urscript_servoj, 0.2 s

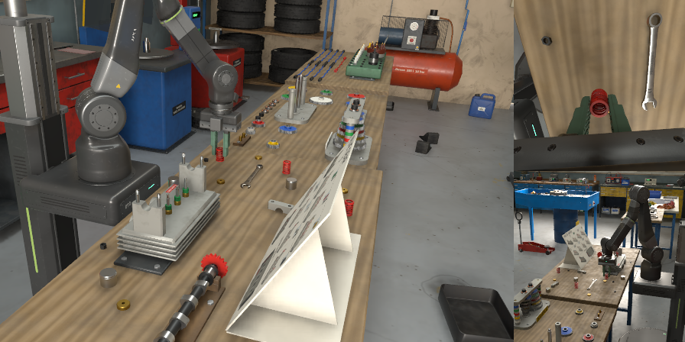R joints -42 25 117 0 37 131, 341 169 898, 0 1 -100, 100 1 0, 23. Torso joints 445. Base. Camera 797 -1052 1400, -25 88 -40, 96 29 5
servoj([-0.7375, 0.4369, 2.0407, 0.0084, 0.6545, 2.2934])
rq_move(201)
set_torso([0.445])
set_base([0.000, 0.000, 0.0000])

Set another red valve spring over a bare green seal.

servoj([-0.6347, 0.3221, 2.0519, 0.0057, 0.7616, 2.1932])
rq_move(254)
